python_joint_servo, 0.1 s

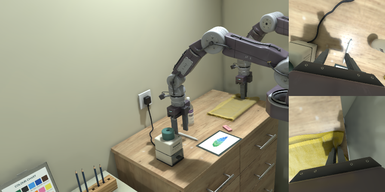R joints 12 68 77 0 34 -14, 500 -278 18, 0 0 -100, 4 -100 0, 9. L joints 14 62 79 0 39 -12, 499 298 61, 0 0 -100, 4 -100 0, 64. Torso joints 767. Camera -308 1177 762, 70 -60 -39, -68 -72 -12
right.servo_j([0.205, 1.195, 1.343, 0.003, 0.602, -0.250])
right.gripper.move(0.009)
left.servo_j([0.246, 1.085, 1.382, 0.000, 0.675, -0.203])
left.gripper.move(0.064)
torso.move(0.767)

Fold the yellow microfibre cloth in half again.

right.servo_j([0.207, 1.200, 1.345, 0.003, 0.596, -0.251])
right.gripper.move(0.006)
left.servo_j([0.245, 1.085, 1.382, 0.000, 0.676, -0.202])
